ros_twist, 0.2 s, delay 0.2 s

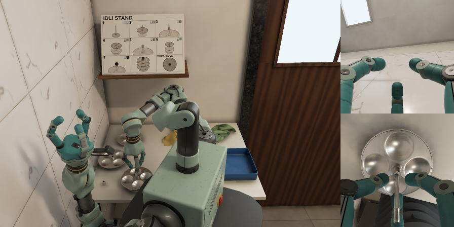R 356 -239 108, 0 0 -100, -98 -20 0, 27, tips 0 -22 146, 19 10 146, -18 11 146. L 262 162 609, -26 13 96, 4 -99 15, 40, tips 0 28 146, 24 -14 147, -24 -14 146. Base. Camera -175 584 959, 34 -79 -51, -92 -39 -2

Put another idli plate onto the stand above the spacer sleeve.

right_twist: {linear: {x: 0.123, y: -0.058, z: 0.095}, angular: {x: 0.00, y: -0.01, z: -0.31}}
right_gripper: {position: 0.040}
right_thumb: {thumb_x: 0.000, thumb_y: -0.020, thumb_z: 0.000}
right_index: {index_x: 0.019, index_y: 0.011, index_z: 0.000}
right_middle: {middle_x: -0.020, middle_y: 0.010, middle_z: 0.000}
left_twist: {linear: {x: -0.002, y: 0.001, z: 0.000}, angular: {x: 0.00, y: 0.00, z: 0.00}}
left_gripper: {position: 0.040}
left_thumb: {thumb_x: 0.000, thumb_y: 0.000, thumb_z: 0.000}
left_index: {index_x: 0.000, index_y: 0.000, index_z: 0.000}
left_middle: {middle_x: 0.000, middle_y: 0.000, middle_z: 0.000}
cmd_vel: {linear: {x: 0.000, y: 0.000}, angular: {z: 0.00}}
